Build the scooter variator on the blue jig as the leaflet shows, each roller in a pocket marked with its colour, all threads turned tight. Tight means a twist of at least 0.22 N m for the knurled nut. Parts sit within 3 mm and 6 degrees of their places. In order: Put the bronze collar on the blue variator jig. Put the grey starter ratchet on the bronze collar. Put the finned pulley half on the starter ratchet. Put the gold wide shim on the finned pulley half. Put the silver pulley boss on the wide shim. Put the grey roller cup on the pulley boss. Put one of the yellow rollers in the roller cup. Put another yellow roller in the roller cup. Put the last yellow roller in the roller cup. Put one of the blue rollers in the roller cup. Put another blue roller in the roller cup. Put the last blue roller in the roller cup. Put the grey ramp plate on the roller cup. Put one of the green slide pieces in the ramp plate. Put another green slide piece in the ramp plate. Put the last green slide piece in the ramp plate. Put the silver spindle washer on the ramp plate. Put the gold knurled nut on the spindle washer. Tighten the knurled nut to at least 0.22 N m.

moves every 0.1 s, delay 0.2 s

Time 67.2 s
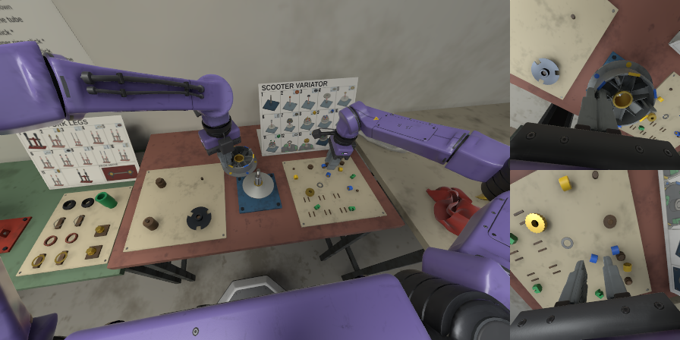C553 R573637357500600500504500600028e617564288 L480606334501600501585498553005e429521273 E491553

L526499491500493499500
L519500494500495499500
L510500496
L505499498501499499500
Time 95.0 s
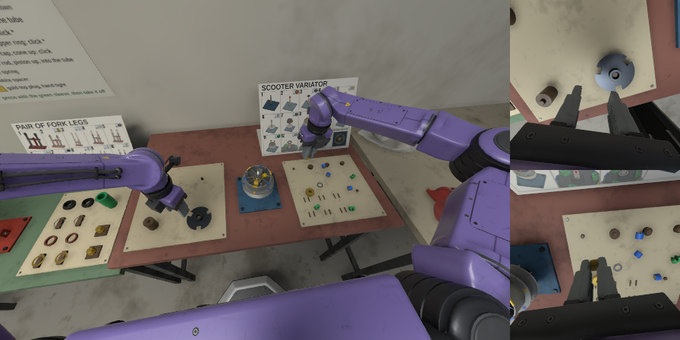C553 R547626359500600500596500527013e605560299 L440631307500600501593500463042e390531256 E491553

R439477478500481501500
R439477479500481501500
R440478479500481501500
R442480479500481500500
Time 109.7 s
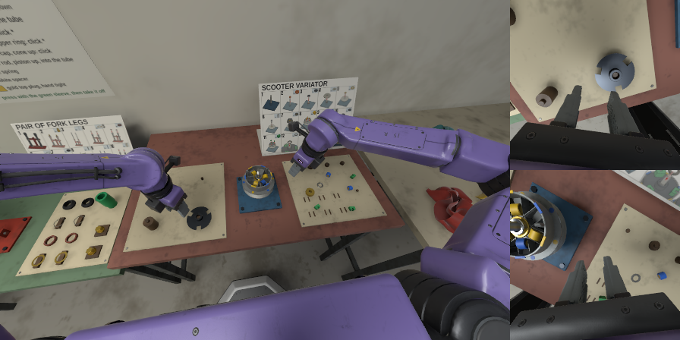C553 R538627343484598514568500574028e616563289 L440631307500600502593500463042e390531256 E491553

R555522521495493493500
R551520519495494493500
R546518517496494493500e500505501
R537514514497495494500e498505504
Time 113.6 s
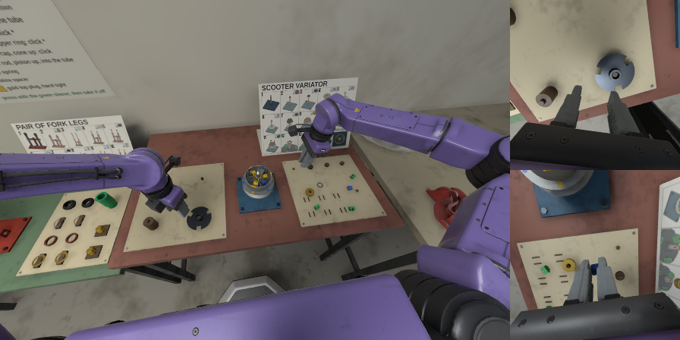C553 R542627351484599496474500597013e611561294 L440631307500600502593500463042e390531256 E491553

R446477488495461508500
R447477487495461507500
R449477487494462506500
R454482488494465505500
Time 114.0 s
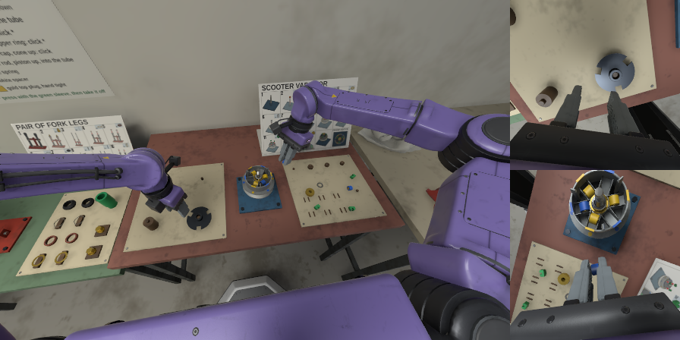C553 R523619347480596481433501574013e600557302 L440631307500600502593500463042e390531256 E491553

R461490490494470504500
R473505493496479503500
R484517496498488502500
R494522499499495501500
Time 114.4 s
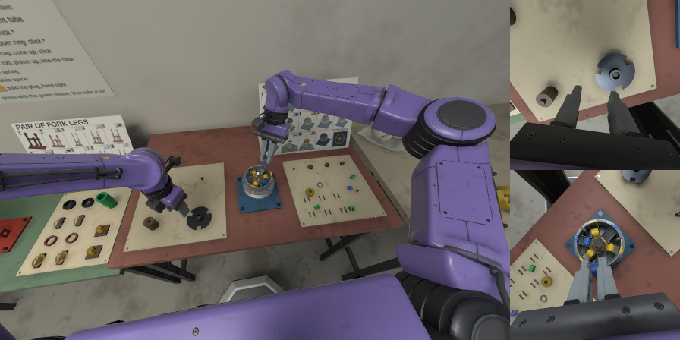C553 R508613343486593467409500541013e584554310 L441631307500600502593500463042e390531256 E491553

R499519500
R500512500
hold
hold
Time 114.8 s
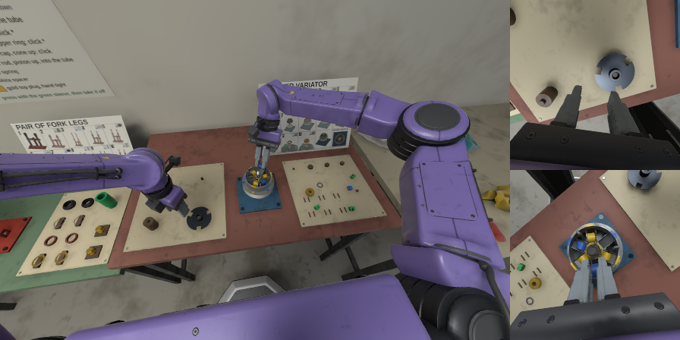C553 R505620342487593464406500534013e578557312 L440631307500600502593500463042e390531256 E491553

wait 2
R501500500
R500501499500501500500
R500503498500502500500
R500504498
R500505498
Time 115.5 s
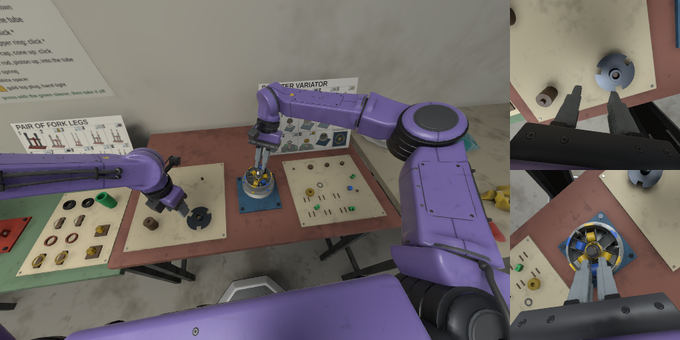C553 R505621342487593465406500534013e579557312 L440631307500600502593500463042e390531256 E491553

R499505498
R499506498
R499506499
R500506499
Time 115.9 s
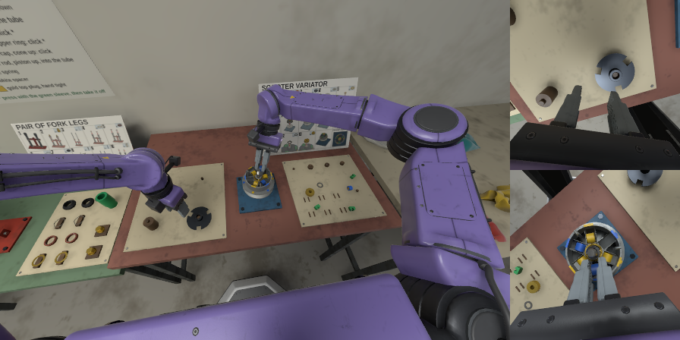C553 R505623342486593465407500536013e579558312 L440631307500600502593500463042e390531256 E491553

R500506499
R501506499500499500500
R501506500
R500505500500499499510
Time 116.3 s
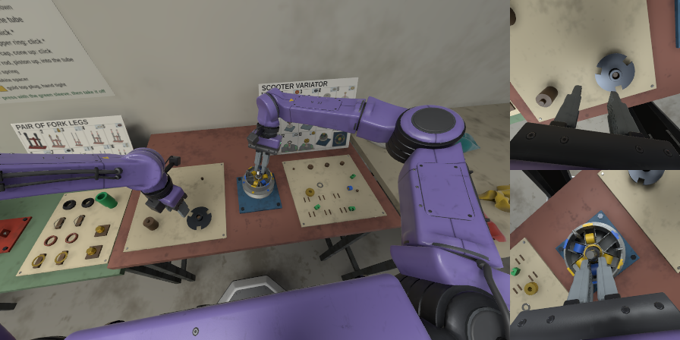C553 R504625341486593465407500536013e579559312 L440631307500600502593500463042e390531256 E491553

hold
R500501500
hold
hold
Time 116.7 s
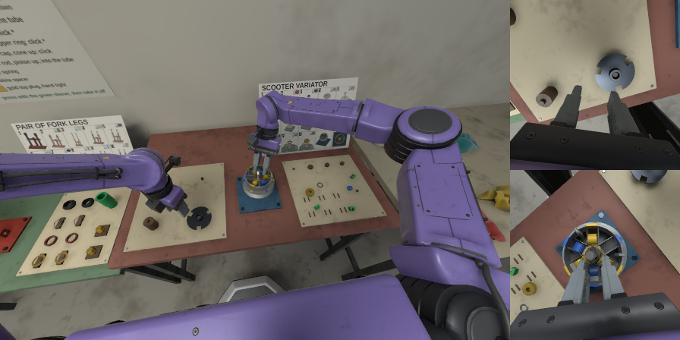C553 R504626341488593465406501535023e579560313 L440631307500600502593500463042e390531256 E491553

R500500500501500501492
hold
hold
hold
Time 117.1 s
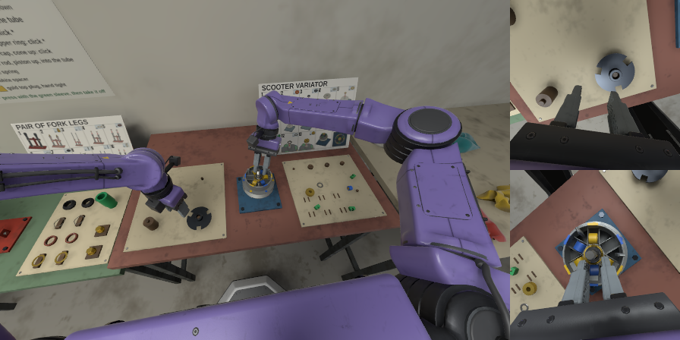C553 R504627341487593465406500535015e579560313 L440631307500600502593500463042e390531256 E491553

hold
R501493502
R502486505
R503479507
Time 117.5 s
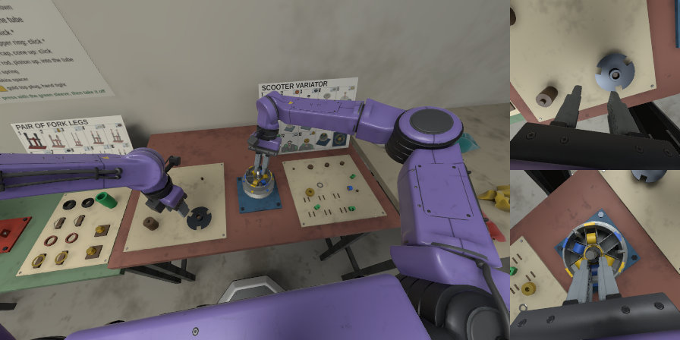C553 R504627341487593465406500535015e579560313 L440631307500600502593500463042e390531256 E491553

R504478506500502499500
R511483504501509499500
R520490502502517499513
R531499501503527498500
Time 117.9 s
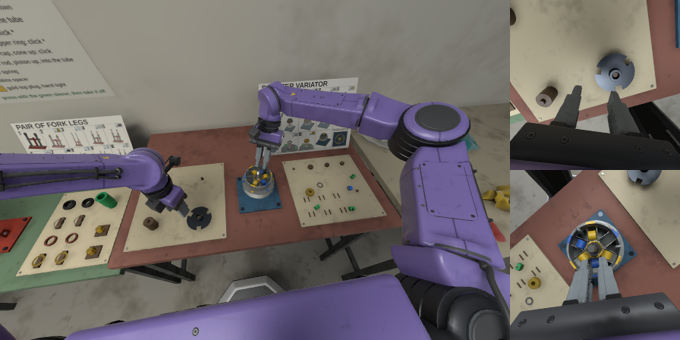C553 R506620343487593466407500536015e579557312 L440631307500600502593500463042e390531256 E491553

R539504501504533497500
R543508501504537496500
R544511501504538496500
R544513500503538495500e544511472
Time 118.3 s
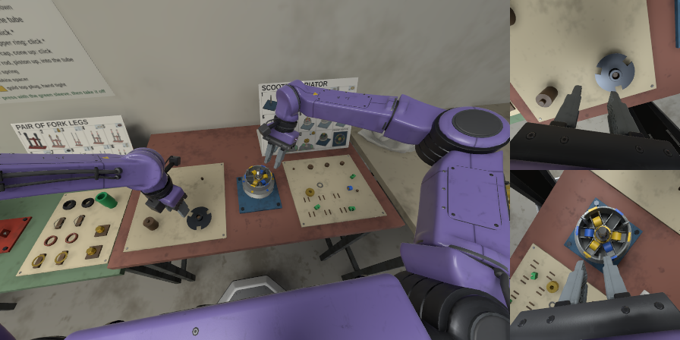C553 R516619344480595475423500564028e591557307 L440631307500600501593500463042e390531256 E491553

R544514500503538495500
R545513500502538495500
R546513500502538494500
R546513500501538494500
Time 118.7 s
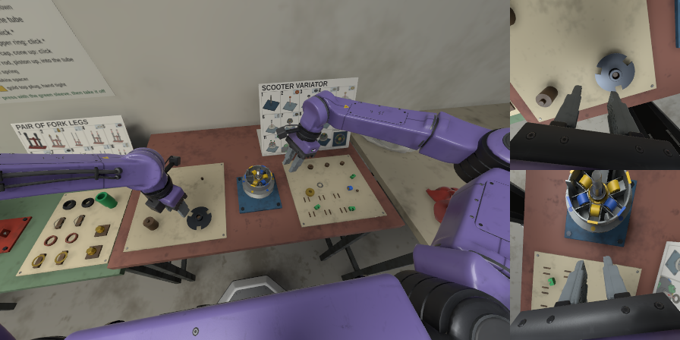C553 R532624344476597490460500592028e607560298 L440631307500600501593500463042e390531256 E491553

R546513500500538494500
R546513499499538494500
R546513499499538494500
R546513499498538494500
